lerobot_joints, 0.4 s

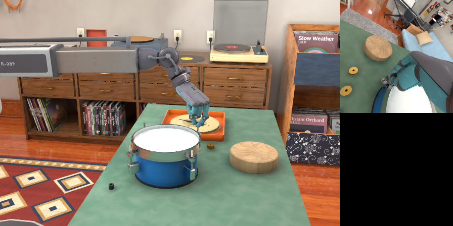R joints 17 91 241 -23 -62 40, 818 -288 145, -1 0 -100, 62 -78 -1, 7, tips 15 37 122, 24 60 122, 5 57 122, -8 28 65, -17 31 57. Torso joints 609. Base. Camera 449 -1343 592, 24 91 -35, 97 -25 0
{"j1.pos": 17.0, "j2.pos": 91.2, "j3.pos": 240.9, "j4.pos": -22.7, "j5.pos": -61.9, "j6.pos": 39.8, "grip.pos": 7, "thumb_x.pos": 15.0, "thumb_y.pos": 37.0, "thumb_z.pos": 121.8, "index_x.pos": 23.7, "index_y.pos": 60.0, "index_z.pos": 122.2, "middle_x.pos": 5.4, "middle_y.pos": 57.5, "middle_z.pos": 122.3, "ring_x.pos": -7.9, "ring_y.pos": 28.3, "ring_z.pos": 64.5, "little_x.pos": -16.8, "little_y.pos": 30.8, "little_z.pos": 56.6, "t1.pos": 608.8, "forward.pos": 0.0, "left.pos": 0.0, "turn_left.pos": 0.0}

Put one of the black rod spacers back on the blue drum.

{"j1.pos": 17.0, "j2.pos": 90.5, "j3.pos": 240.3, "j4.pos": -22.9, "j5.pos": -61.2, "j6.pos": 40.1, "grip.pos": 0, "thumb_x.pos": 14.8, "thumb_y.pos": 47.0, "thumb_z.pos": 118.1, "index_x.pos": 22.7, "index_y.pos": 57.5, "index_z.pos": 121.9, "middle_x.pos": 5.4, "middle_y.pos": 51.4, "middle_z.pos": 119.3, "ring_x.pos": -8.2, "ring_y.pos": 28.5, "ring_z.pos": 63.5, "little_x.pos": -16.4, "little_y.pos": 30.9, "little_z.pos": 57.5, "t1.pos": 608.8, "forward.pos": 0.0, "left.pos": -0.2, "turn_left.pos": 0.0}
